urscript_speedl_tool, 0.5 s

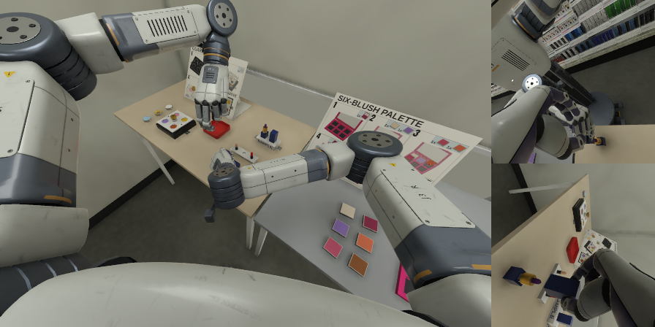R -42 451 338, 44 71 56, -78 0 62, 13, tips 15 27 124, 15 64 125, 6 45 62, -10 43 56, -22 42 51. L -96 291 380, 0 100 0, 18 0 98, 30, tips 15 -25 124, 24 -69 125, 7 -69 125, -10 -40 66, -21 -39 60. Base. Head 9 52. Camera 593, 0 79 62, 100 0 0

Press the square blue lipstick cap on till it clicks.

speedl(in_tool([0.022, -0.001, 0.017, -0.05, -0.11, -0.06]), a=5) # right
rq_move(255) # right
set_thumb([0.000, 0.000, 0.000]) # right
set_index([0.000, 0.000, 0.000]) # right
set_middle([0.000, 0.000, 0.000]) # right
set_ring([0.000, 0.000, 0.000]) # right
set_little([0.000, 0.000, 0.000]) # right
speedl(in_tool([0.000, 0.000, 0.000, 0.00, 0.00, 0.00]), a=5) # left
rq_move(176) # left
set_thumb([0.000, 0.000, 0.000]) # left
set_index([0.000, 0.000, 0.000]) # left
set_middle([0.000, 0.000, 0.000]) # left
set_ring([0.000, 0.000, 0.000]) # left
set_little([0.000, 0.000, 0.000]) # left
set_base([0.000, 0.000, 0.000])
set_head([0.00, 0.00])
